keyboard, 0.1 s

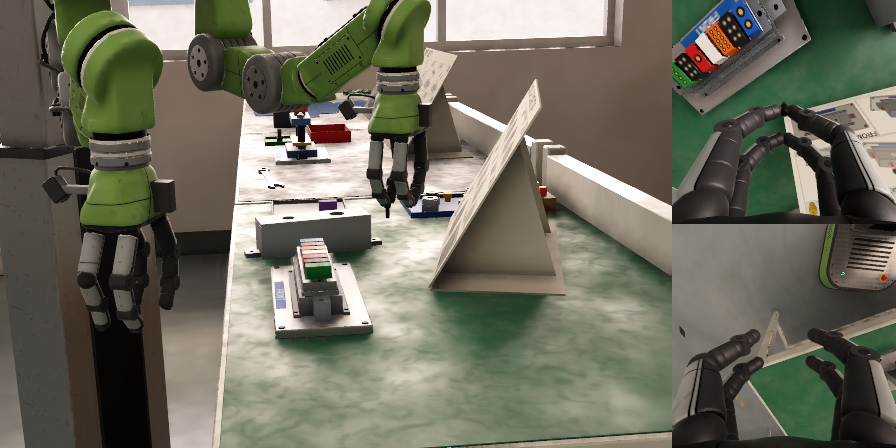R -218 303 874, 0 100 1, 26 0 96, 52, tips 18 -34 147, 18 34 146, -18 34 147, -18 -33 146. L 83 276 1241, 0 100 1, 48 -1 88, 4, tips 19 10 146, 18 -10 146, -18 -5 145, -18 6 145. Base. Camera 412, -1 24 97, 100 3 0

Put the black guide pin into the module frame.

R> x1 L> a15 f3 s21 e7 x4
